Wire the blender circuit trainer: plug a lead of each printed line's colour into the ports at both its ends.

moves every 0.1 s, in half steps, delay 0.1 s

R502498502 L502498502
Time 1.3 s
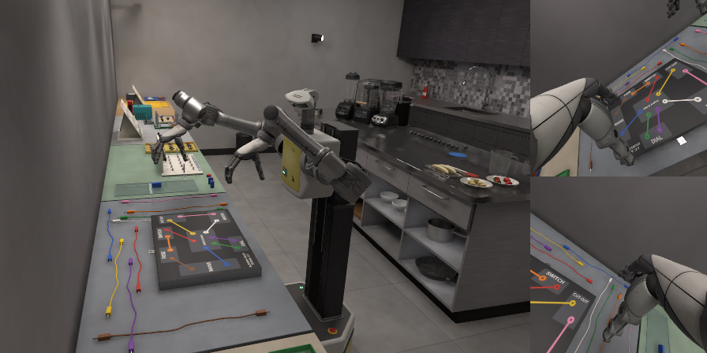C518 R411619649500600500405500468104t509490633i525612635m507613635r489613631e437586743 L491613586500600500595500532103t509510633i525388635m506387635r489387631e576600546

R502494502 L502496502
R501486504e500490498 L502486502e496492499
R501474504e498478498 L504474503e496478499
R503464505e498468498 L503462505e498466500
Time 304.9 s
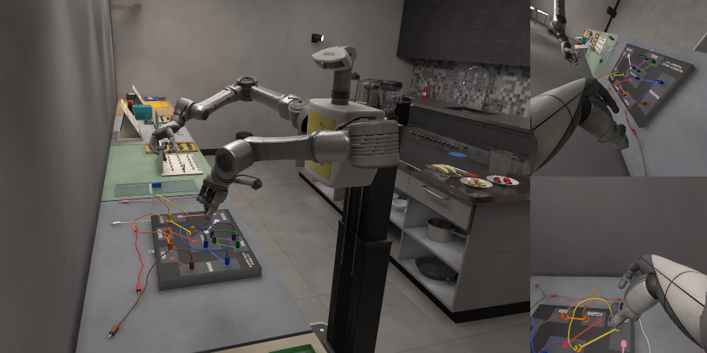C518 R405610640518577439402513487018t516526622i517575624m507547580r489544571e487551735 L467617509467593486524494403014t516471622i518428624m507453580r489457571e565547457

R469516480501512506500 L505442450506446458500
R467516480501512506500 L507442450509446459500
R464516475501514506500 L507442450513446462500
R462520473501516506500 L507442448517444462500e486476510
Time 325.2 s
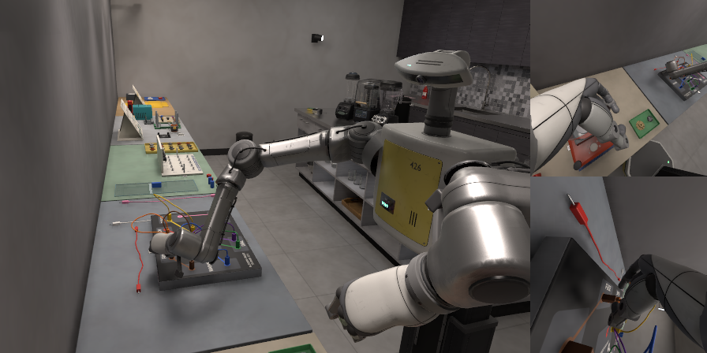C518 R429669551511560579402492519017t516527622i517574624m507547580r489543572e493589565 L544588370523573565595469501014t516471622i518428624m507453580r489457571e644536344

R498380477498502500500e491432506
R500378490492504501500e496432520
R498386500481508503500e503434531
R499404506464514508500e510440546
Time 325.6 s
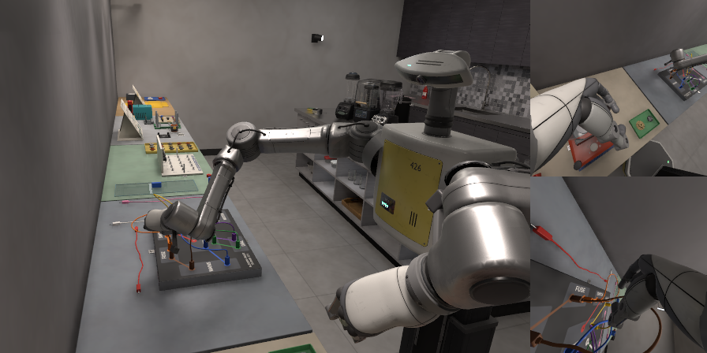C518 R429645544511562578402492520017t516527622i517574624m507547580r489543572e492574568 L544588369523573565595469501014t516471622i518428624m507453580r489457571e645536344

R499418508449520511500
R498430510445522514500
R496440509444524516500
R495448507445524521500
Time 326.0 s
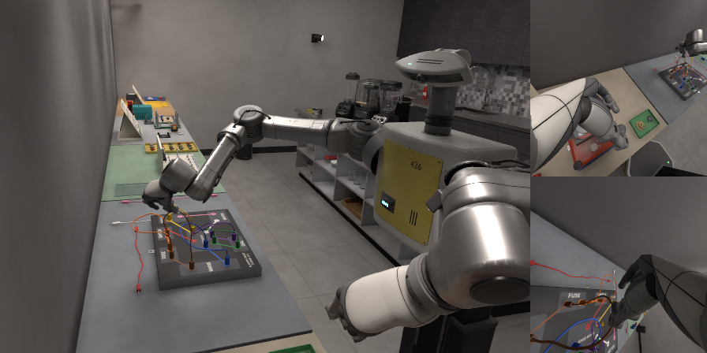C518 R428628544514584552406494534017t516527622i517574624m507547580r489543572e496563581 L544588369523573565595469501014t516471622i518428624m507453580r489457571e644535344

R491460506447522523500
R483476503449522525500
R479490502450522528500e527504543
R478500500452524532500
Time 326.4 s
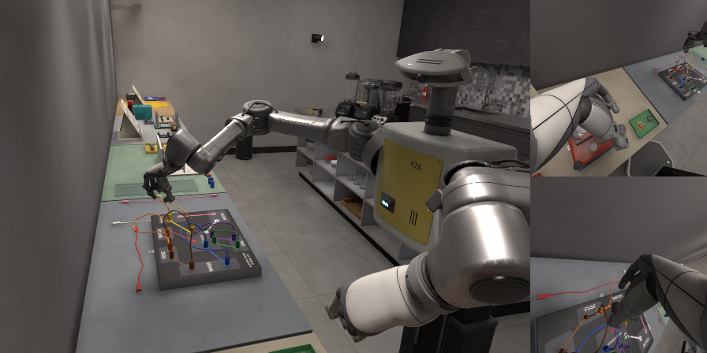C518 R425620543504599514414496551017t516527622i517574624m507547580r489543572e502560593 L544588370523573565595469501014t516471622i518428624m507453580r489457571e644535344

R478502498451524534500
R478506498453524534500
R478508496457522537500
R478508496461522536500
